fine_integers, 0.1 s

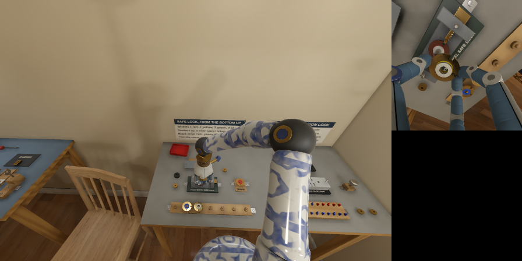R 477 135 98, 1 0 -100, -99 -11 -1, 30, tips 0 -50 146, 9 5 146, -7 5 145. Base. Camera 26 154 804, 77 3 -64, 4 -100 0
47668,13519,9841,-23417,20896,-139,2970,0,-4979,14650,850,511,14574,-748,471,14539,0,0,0

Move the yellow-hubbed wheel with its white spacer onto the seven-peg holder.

43616,11947,9944,-23449,20908,-103,1453,0,-3921,14556,464,-252,14233,-276,-193,14159,4,1,-2
